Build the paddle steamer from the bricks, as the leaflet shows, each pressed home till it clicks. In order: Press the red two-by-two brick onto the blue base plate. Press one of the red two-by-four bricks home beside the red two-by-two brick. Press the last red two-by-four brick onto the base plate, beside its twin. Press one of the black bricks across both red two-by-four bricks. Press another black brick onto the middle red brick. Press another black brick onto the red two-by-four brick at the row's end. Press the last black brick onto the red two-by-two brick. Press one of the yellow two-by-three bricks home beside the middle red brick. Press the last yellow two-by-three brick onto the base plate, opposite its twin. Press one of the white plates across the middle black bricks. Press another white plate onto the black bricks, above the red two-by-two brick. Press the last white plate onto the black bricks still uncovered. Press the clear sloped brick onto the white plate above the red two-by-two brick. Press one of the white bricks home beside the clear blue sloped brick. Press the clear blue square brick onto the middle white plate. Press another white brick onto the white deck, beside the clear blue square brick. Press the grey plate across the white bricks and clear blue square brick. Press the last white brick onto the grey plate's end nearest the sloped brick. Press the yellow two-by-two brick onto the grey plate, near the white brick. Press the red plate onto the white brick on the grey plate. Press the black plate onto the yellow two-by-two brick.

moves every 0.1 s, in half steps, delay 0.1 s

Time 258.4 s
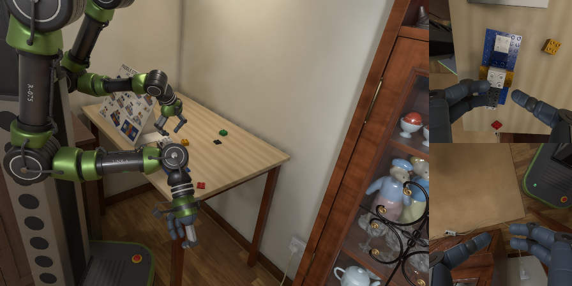C528 R493658395499599488448510585025t500478630i512520630m488520630e399605405 L470642524499600500576500565029t500524630i512477631m488478630e373595527

L568514564500416500500
L557524578502414499500
L545532589502414499500
L531540597502416499500
L518546599502416499500
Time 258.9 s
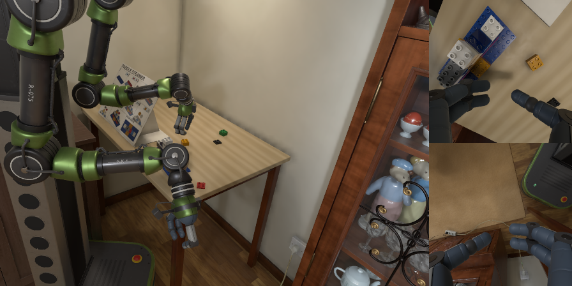C528 R493658395499599488448509585025t500478630i512520630m488520630e399605405 L483645536499600499528501596030t500524630i512477631m488478630e393604518

L502550594502420499500
L489550585502426499500
L481542567503440501500
L480532547503456501500
L485518526503474501500
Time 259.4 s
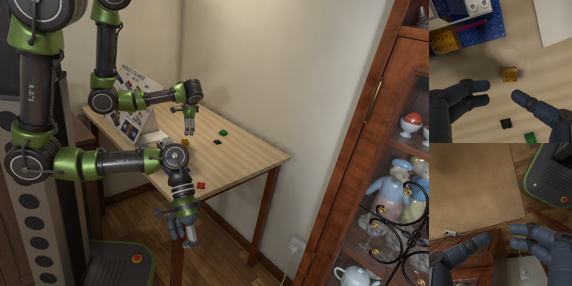C528 R493658395499599488448509585025t500478630i512520630m488520630e399605405 L484655555500600499475501597030t500524630i512477631m488478630e405606515

hold
L497502504500496500500
hold
hold
hold
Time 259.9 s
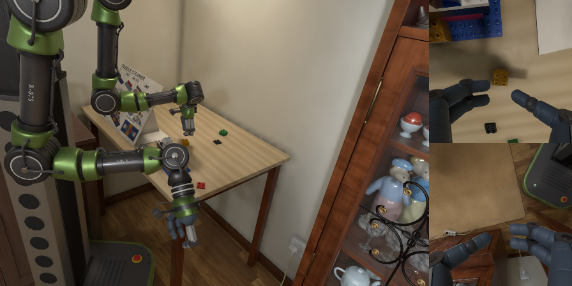C528 R493658395499599488448509585025t500478630i512520630m488520630e399605405 L482657558500600500464500593030t500524630i512477631m488478630e407607515

L498514496t500499500i500501500
L497530495t500497498i500502499m500502499
L497542495t500497500i500504500m500503500
L498544496t500499500i500501500m500501500
L499540498t500497499i500502499m500502499
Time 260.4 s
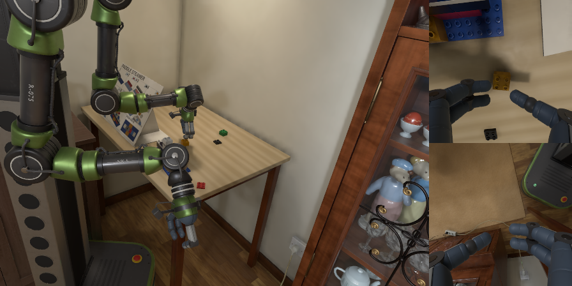C528 R493658395499599488448509585025t500478630i512520630m488520630e399605405 L482662557500600500464500593025t500522629i512479630m488479630e407607515

L499532498t500499500i500501500m500500501
L500520500t500498499i500502499m500502500
L500512500t500499501i500502501m500502501
Lt500499500i500501500m500501500
L497502499t500499501m500501500
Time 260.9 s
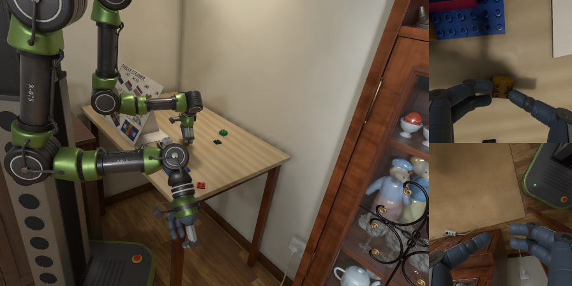C528 R493658395499599488448509585025t500478630i512520630m488520630e399605405 L482667557500600500464500593021t500520629i512481630m488481630e407607515

L497500499t500499499i500501499m500502499
Lt500497500i500503500m500503500
Lt500496500i500504500m500505500
Lt500496501i500504501
Lt500496500i500504500m500505500
Lt500499500i500501500m500501500
Lt500497498i500502498m500502498
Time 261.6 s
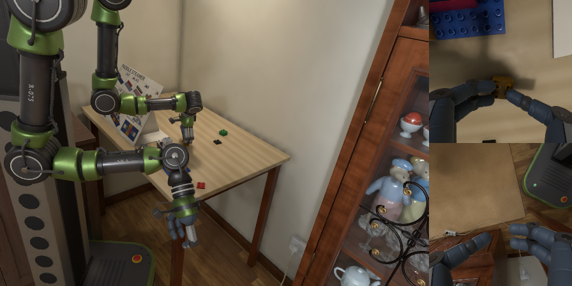C528 R493658395499599488448509585025t500478630i512520630m488520630e399605405 L482667557500600500464500593015t500516630i512485631m488485631e407607515

Lt500495496i500503497m500504497
hold
Lt500494497i500504498m500505498
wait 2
L498494501
L498488501
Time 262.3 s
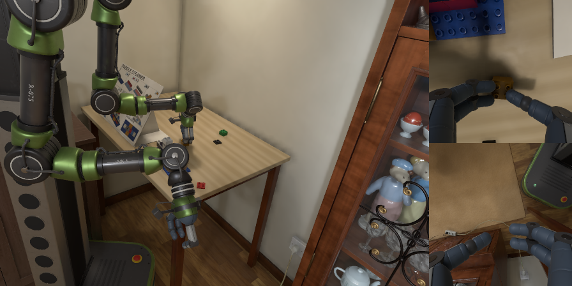C528 R493658395499599488448509585025t500478630i512520630m488520630e399605405 L482668557500600500464500593015t500516629i512484630m488484631e407607515

L498474501
L501462497500502500500
L514458484500516500500
L530458466500534500500
L538452444500556500500
